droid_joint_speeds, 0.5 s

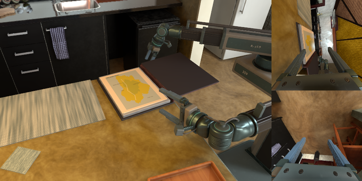R joints 44 83 88 0 -70 -26, 517 -627 897, 24 -24 -94, 33 93 -15, 80. L joints -1 125 130 -98 77 0, 757 -73 1087, 22 -97 -14, 1 -14 99, 80. Torso joints 632. Camera 1112 432 1609, -35 -71 -61, -90 43 1

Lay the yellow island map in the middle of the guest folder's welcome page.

[0.00, 0.000, 0.000, 0.00, 0.00, 0.00, 0.00, 0.00, -0.001, -0.001, 0.00, 0.00, 0.00, 0.00, 0.000]
